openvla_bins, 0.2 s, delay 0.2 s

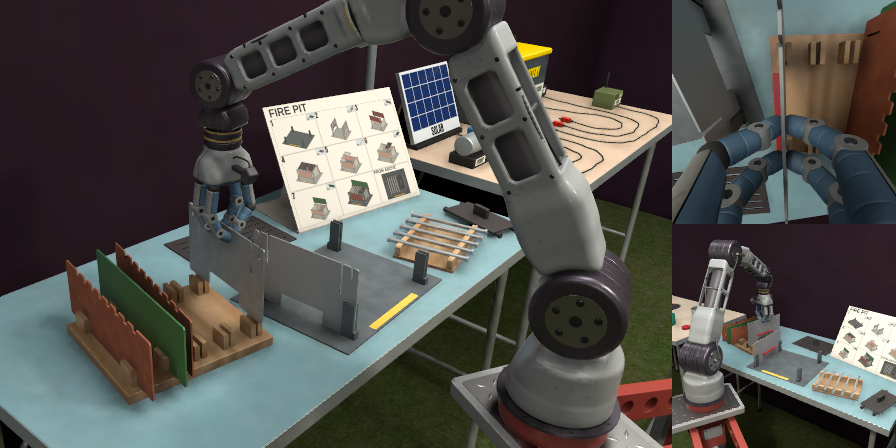R -188 9 1149, -6 91 42, -76 24 -61, 0, tips 18 -6 145, 18 6 146, -18 6 146, -18 -6 146. Base. Camera 681, 6 -90 -42

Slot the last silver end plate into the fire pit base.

137 101 122 127 146 136 0 128 128 128 128 128 128 128 128 128 128 128 128 128 128 128
